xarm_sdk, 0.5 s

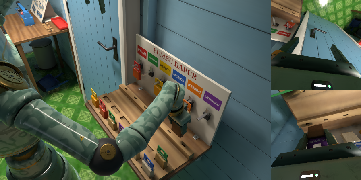R 550 -425 133, 30 0 -95, 0 100 0, 55. L 522 164 445, 18 14 -97, -16 98 11, 110. Base. Camera 98 -777 780, 44 63 -64, 82 -57 0
right.set_servo_cartesian([550.3, -424.7, 132.6, 180.0, 17.3, 179.8])
right.set_gripper_position(427)
left.set_servo_cartesian([521.8, 163.6, 445.0, 173.5, 11.5, -172.0])
left.set_gripper_position(850)
base.move(0.0, 0.0, 0.0)

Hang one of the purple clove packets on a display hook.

right.set_servo_cartesian([587.0, -461.9, 132.4, 180.6, 17.5, 180.0])
right.set_gripper_position(367)
left.set_servo_cartesian([521.9, 163.8, 445.0, 173.4, 11.5, -172.0])
base.move(0.2, 0.0, 0.0)
